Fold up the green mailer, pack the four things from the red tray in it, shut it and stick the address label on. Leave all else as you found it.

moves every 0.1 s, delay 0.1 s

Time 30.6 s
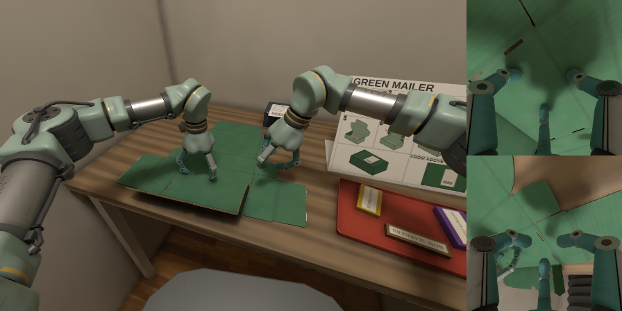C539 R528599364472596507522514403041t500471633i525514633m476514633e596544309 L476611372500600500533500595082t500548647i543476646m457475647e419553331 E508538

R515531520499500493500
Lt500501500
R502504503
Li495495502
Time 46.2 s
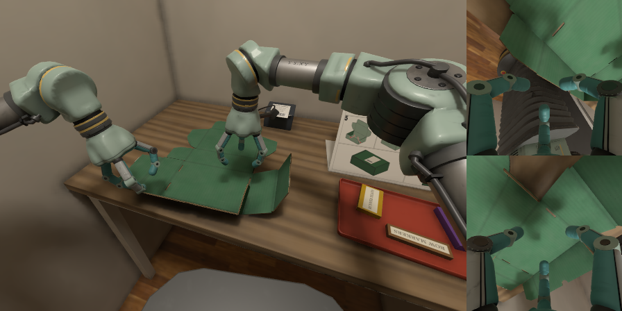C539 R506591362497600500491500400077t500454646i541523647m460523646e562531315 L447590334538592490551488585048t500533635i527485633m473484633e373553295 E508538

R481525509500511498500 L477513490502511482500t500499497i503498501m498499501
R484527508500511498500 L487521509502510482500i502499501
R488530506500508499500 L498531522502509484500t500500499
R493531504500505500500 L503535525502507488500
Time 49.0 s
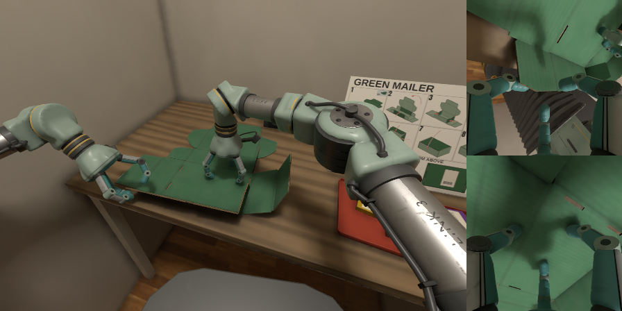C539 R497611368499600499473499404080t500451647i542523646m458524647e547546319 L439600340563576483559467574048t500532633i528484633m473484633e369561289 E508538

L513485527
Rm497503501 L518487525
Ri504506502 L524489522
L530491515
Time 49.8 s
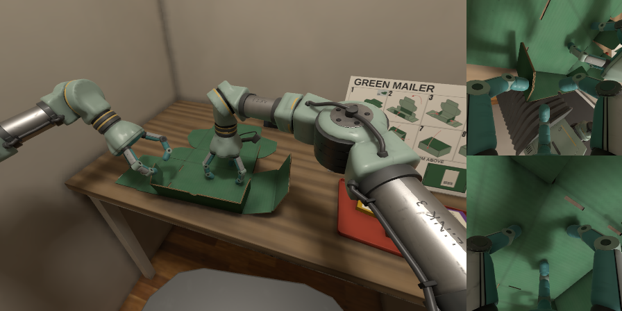C539 R497611368500600499473499404080t500451647i542524646m458524646e547546319 L453593353563576483559468574049t500532633i529483633m473484633e380560304 E508538

Rm496503501 L538512477
R501516498501500500500 L531519471
Rt500497500i505506502 L524523467e494509493
L516521471i499500501e492508491
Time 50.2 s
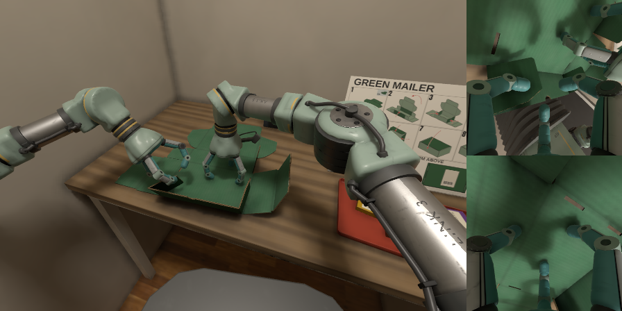C539 R496611368500600499474499404080t500451647i542524646m458524646e547546319 L466596346563576483559467574048t500532633i528485632m473484633e381563306 E508538

L509513482i499499501
Rt500499500i505507502 L500498497
L490480513i500498501
Rt500500501i506507502 L479467519
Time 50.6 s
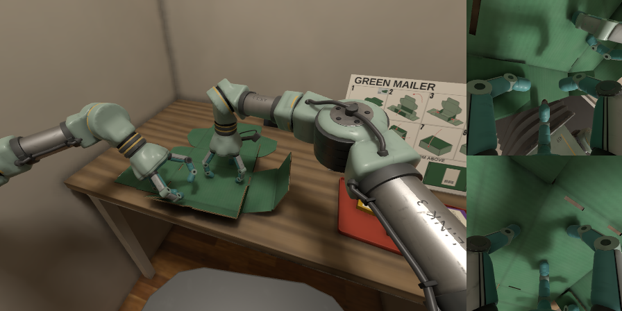C539 R497610368500600499473499404082t500450647i541524646m458524646e547545319 L470600339563576483559467574048t500532633i527485633m473484633e380563304 E508538

L470461518
L463461508i501499500
Rt500501500m496503502 L459464498
L468463500501500502500t500498500i499501499m503501499
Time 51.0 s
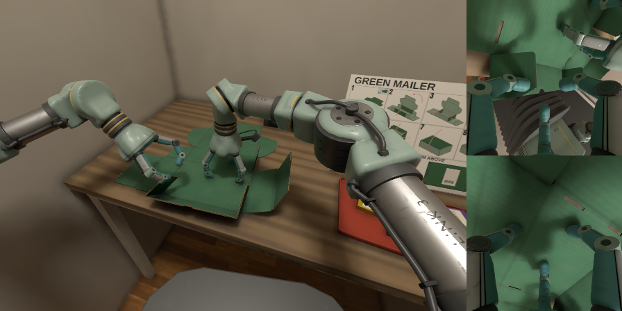C539 R496610368500600500473500404082t500450647i542524646m458525646e546545319 L461589345563576483559467574048t500532633i527484634m473484633e378558303 E508538

Rm495502502 L485461514502500506500t500492497i490506495m510506495
L499469533503500510500t500498499i498502499m503502499
Ri507507503 L503489549503500514500t500493496i490506494m510506495
Ri507507502 L499511557503500515500t500501501i503499502m496498503
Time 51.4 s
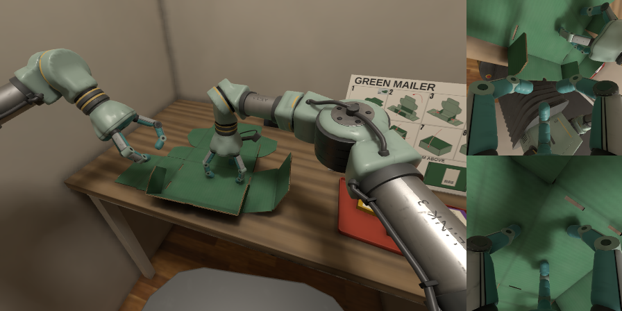C539 R497610368499600500474499404081t500451647i542524646m458525647e547545319 L453577348559579485561469573036t500527632i522487631m479488630e379552304 E508538

L494526559504500515500
R500516498t500501499m495502501 L492533558504500515500t500503502i505497503
L492536557505500516500
Ri508506502 L492538556505500516500m499499500
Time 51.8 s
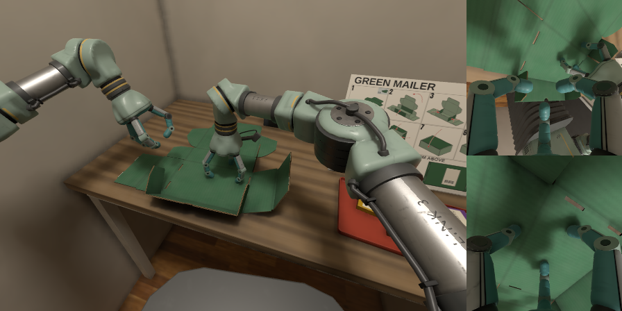C539 R496610368499600499473499404081t500451647i541525647m458525647e547545319 L451583367545588487565477572040t500528632i524486632m476486633e392547315 E508538

L493540555505500516500
Rt500500501m494502501 L493544552505500515500
L494548548504500514500
L496542536504500511500
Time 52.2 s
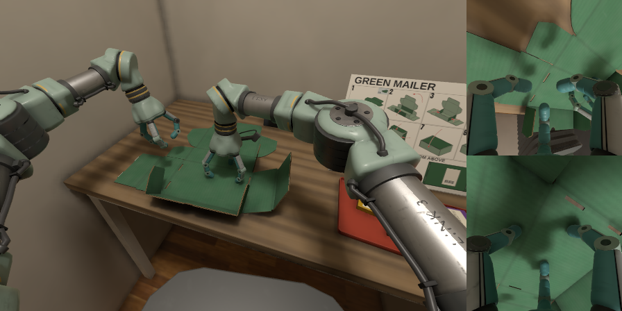C539 R496610368499600499474499404081t500452646i542524647m459525647e546545319 L448596386529595492569485571042t500529632i525486632m475486633e407547325 E508538

Rm493502501 L498528521
Rt500499500
hold
hold
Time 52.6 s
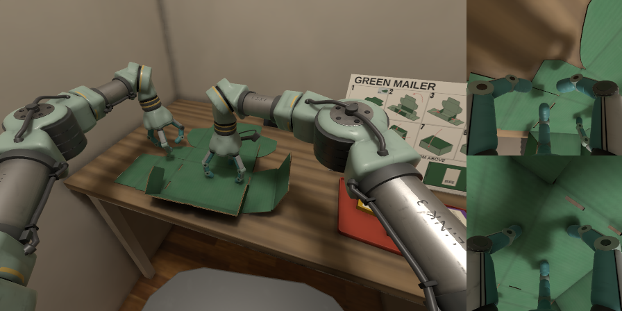C539 R496610368500600499474499404080t500452647i542524647m459525647e546545318 L446607395520598494570490571042t500529632i525486632m475485633e418551330 E508538

Ri508507502
hold
Rm492502501
hold
L501500499
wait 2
Rt500499500i509507502
Rm491502501
hold
L501501499
L502509499
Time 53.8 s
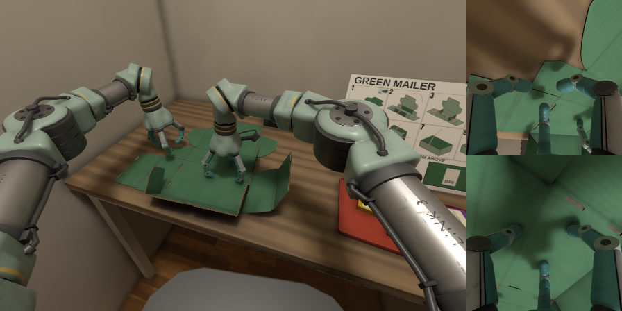C539 R496610368500600499474499404081t500451647i542524647m459524646e546545319 L447607396520598495570489571042t500529632i525486632m475485633e418551330 E508538

L502516498
Rt500499500 L502518498
Ri509507501m490502501 L502513498
L505507498
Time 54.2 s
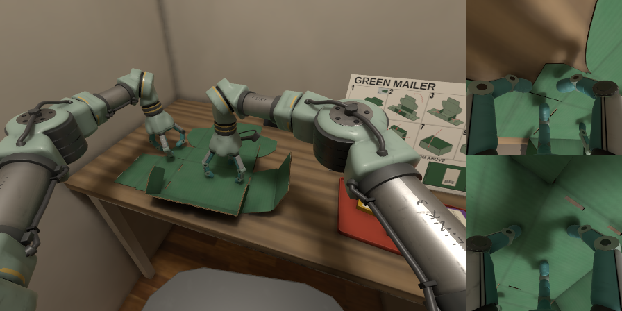C539 R496610368500600499474499404081t500451647i542524647m458524646e546545319 L447611395520598495570489570042t500529632i525486632m475485633e417554330 E508538

L509503497
Ri510507501 L511501497
L511500497
L508499498498500496500
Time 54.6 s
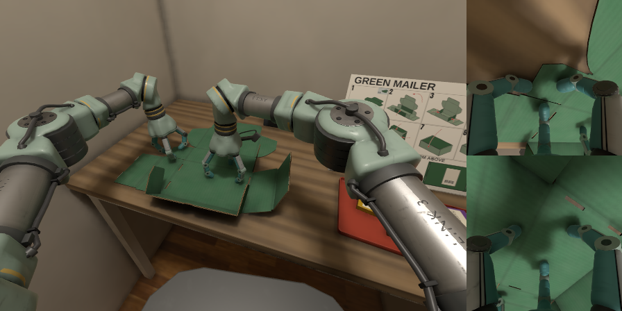C539 R496610368499600499474499404081t500451646i542524646m458524646e546545319 L449613395520598495570489571042t500529632i525485632m475485633e417555330 E508538

L506498498497500492500
Ri510508502m489502501 L504496498496500488500i496502500
L503494499496500487500i495503500
L503492499496500486500i493504500
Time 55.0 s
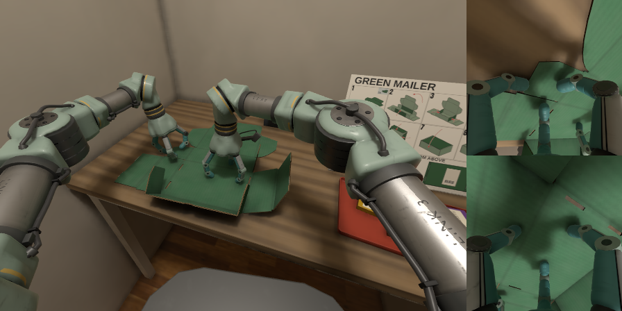C539 R496610368499600499474499404081t500451646i542524646m459524646e547545319 L450612394526596493569486571045t500529632i529483633m475485633e417555330 E508538

L504489499496501487500
Rm488502501 L506485498497501490500i491505498
L510481497i490506496
L514477496i489507495
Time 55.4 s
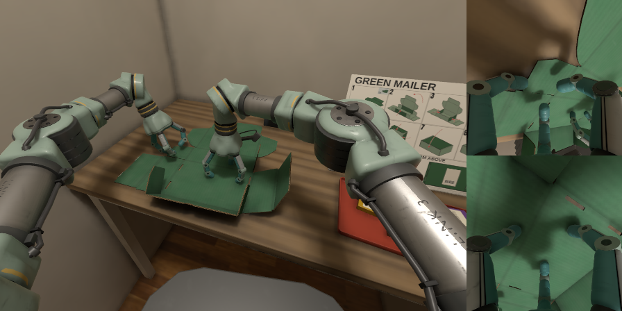C539 R497610368500600499474499404081t500451646i542524646m459525646e547545319 L450609394539592489567480572046t500529632i530482635m475485633e419556331 E508538

Rm488501501 L517476495i487508495
Rm489501501 L522474493i486508494
L527474492i486508495
Ri504504501m496501501 L535478490i488507497
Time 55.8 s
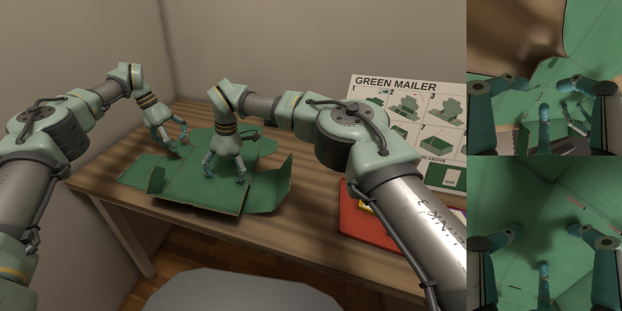C539 R497610368500600499474499404084t500451646i543525646m455525646e547545319 L453601394540591490566479572044t500528632i527485632m475485633e419552330 E508538

Rt500505500i495498500m507497500 L540484489i494503500
Rt500510499i488494499m515493499 L542494488i499500502
Rt500515498i482490497m521490497 L543504488i502498503
L541515488i504497504
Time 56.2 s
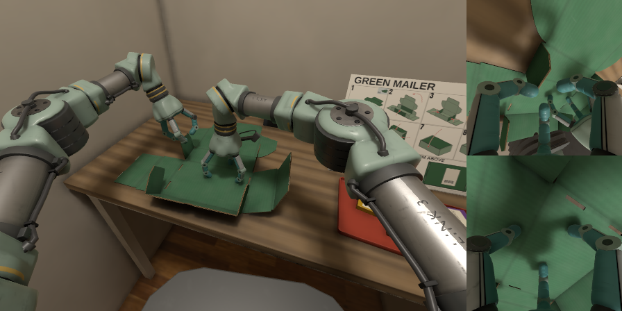C539 R496610368499600500474499404084t500452646i543524646m453525646e547545319 L464595391540591489567479571035t500529632i516491628m475485633e419549331 E508538

Rt500506499i488494499m513494499 L539524489i506496504
Rt500501500i499499501m502499501 L534531490i507496504
Rt500498501i505502502m497501502 L529532492i506497503
Rt500497502i506504503m495502503 L519524494i506497502
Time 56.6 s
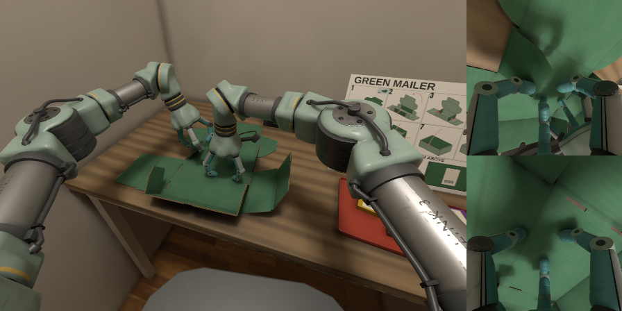C539 R496611368500600501473501404060t500459645i530518643m468519644e547545319 L477601387540591489567479571039t500529632i521488632m475485633e421554332 E508538

Rt500496502i508504503m494503503 L509511497501500500500
Ri509505503m493504503 L495491501501500503500i503498500
Rt500495501m492504502 L483476505502499505500i502499500
Rt500494501 L473467508
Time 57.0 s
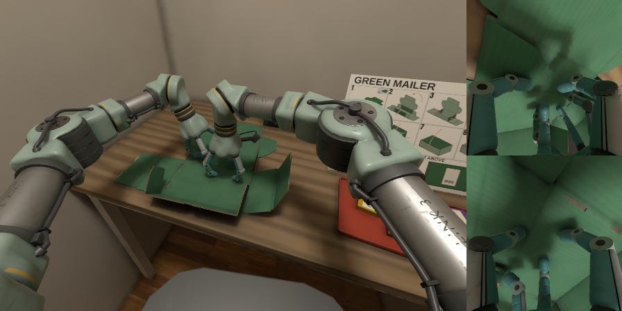C539 R496610368499600502473501404060t500459645i530518644m468519644e547545319 L481607385540591489567479571043t500529632i526485634m475485633e422557332 E508538

Ri510506503 L468466509501500503500
Rm491505502 L465467509i499501499
L467468507i498501499
L480466498500500502500
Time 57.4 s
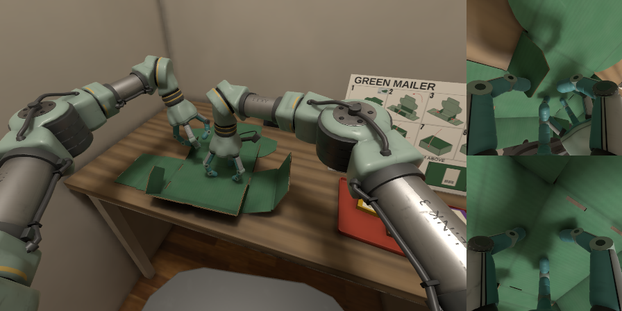C539 R496610368500600501473501404060t500459645i531518644m468519644e547545319 L471596388536593491568481571043t500529632i527485633m475485633e420549331 E508538

L492465488501500503500
Ri511506503 L484477484501500505500
L465495485501500505500
L446512489501500506500
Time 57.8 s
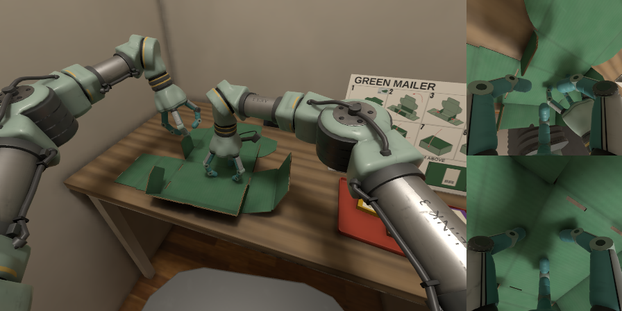C539 R496611368500600501473501404060t500459645i530518644m468519644e547545319 L465585386534594491568482571042t500529632i525485633m475485633e416542329 E508538

L440519491501500505500
L439521491501500505500
L440523491501500505500
L441526491501500506500
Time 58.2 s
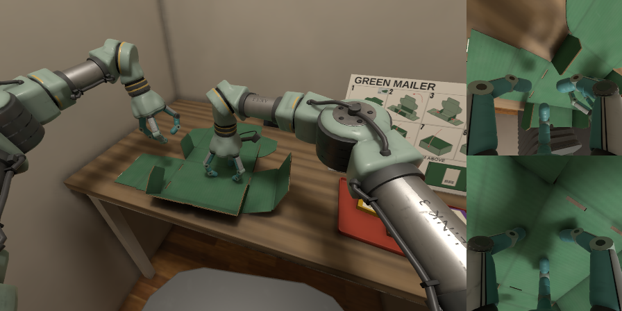C539 R496611368500600501473501404060t500459645i531518644m468519644e547545319 L447590383528596493569485571042t500529632i525485633m475485633e404543323 E508538

L443529491501500506500
L448534491501500505500
L454537491501500504500
L470528493
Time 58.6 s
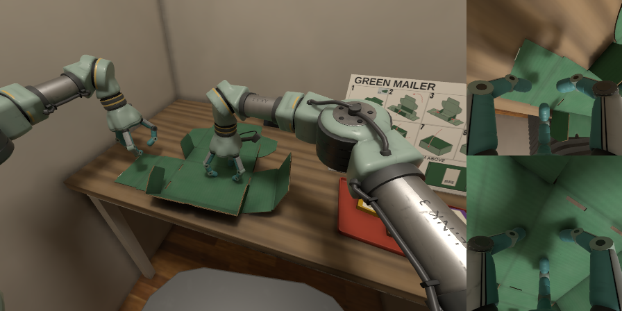C539 R496611368500600501473501404060t500459645i531518644m468519644e547545319 L427600380522597494570488571042t500529632i525485633m475485633e394547317 E508538

L485515496
hold
L500500500
hold
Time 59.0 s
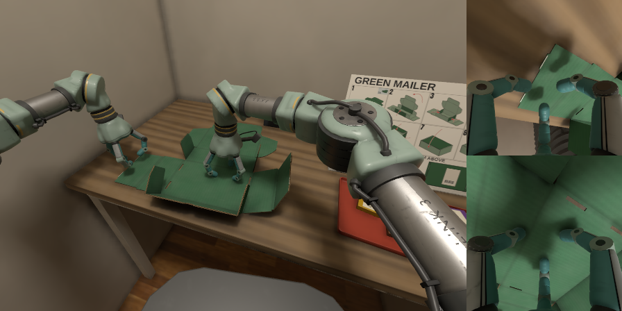C539 R497611368500600501473501404060t500459645i531518644m468519644e548545319 L419607379520598495570489571042t500529632i525485633m475485633e389551314 E508538

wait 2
L502508502
L504516503
L504518502
L503514501
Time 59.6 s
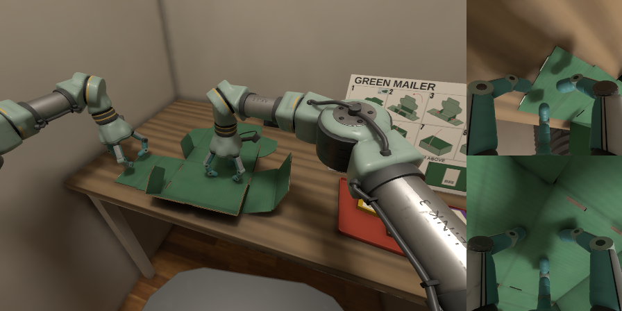C539 R497611368500600501473501404060t500459645i531518644m468519644e548545319 L419609379520598495570490571042t500529632i525485633m475485633e390552314 E508538

L505507499
L508503497
L511501496
L511500497500501499500
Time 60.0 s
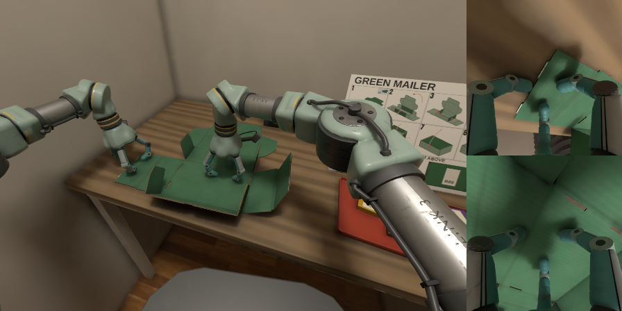C539 R497611368500600501473501404060t500459645i531518644m468519644e548545319 L421613379520598495570490571042t500529632i525486632m475485633e390554315 E508538

L508499498499501495500i500500501
L505497499497501490500
L503495499496500486500
L503494500495500484500i495503500
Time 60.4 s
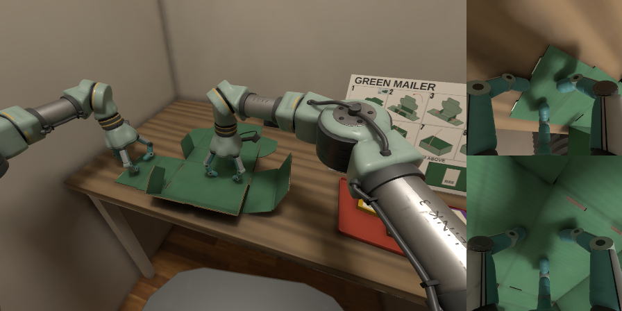C539 R497611368500600501473501404060t500458645i531518644m468519644e548545319 L423612379524597494570487570045t500529632i528483633m475485633e390554315 E508538

L503491499495500483500
L504489499495500484500i493504499
L507484498i492505498
L511479497498501494500i490506497
